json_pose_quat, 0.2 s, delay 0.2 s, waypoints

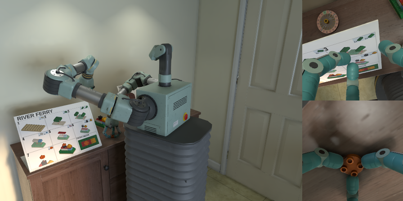R 453 -52 3, 1 0 -100, 100 9 1, 28, tips 0 -23 133, 19 11 133, -18 10 133. L 524 109 326, 49 -11 -87, -8 -99 8, 31, tips 0 48 147, 10 -6 146, -9 -5 147. Base. Camera -529 969 728, 52 -79 -32, -83 -55 1
{"right": {"position": [0.453, -0.052, 0.003], "rotation": [0.001, 0.673, 0.739, 0.004], "gripper": 0.028, "thumb": [0.000, -0.023, 0.133], "index": [0.019, 0.011, 0.133], "middle": [-0.018, 0.010, 0.133]}, "left": {"position": [0.524, 0.109, 0.326], "rotation": [0.048, 0.965, -0.026, 0.255], "gripper": 0.031, "thumb": [0.000, 0.048, 0.147], "index": [0.010, -0.006, 0.146], "middle": [-0.009, -0.005, 0.147]}, "base": [0.000, 0.000, 0.000]}

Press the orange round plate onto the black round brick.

{"right": {"position": [0.453, -0.053, 0.002], "rotation": [0.000, 0.673, 0.739, -0.002], "gripper": 0.011, "thumb": [0.000, -0.017, 0.129], "index": [0.011, 0.006, 0.127], "middle": [-0.009, 0.005, 0.126]}, "left": {"position": [0.525, 0.109, 0.326], "rotation": [0.048, 0.965, -0.027, 0.255], "middle": [-0.008, -0.005, 0.147]}, "base": [0.000, 0.000, 0.001]}
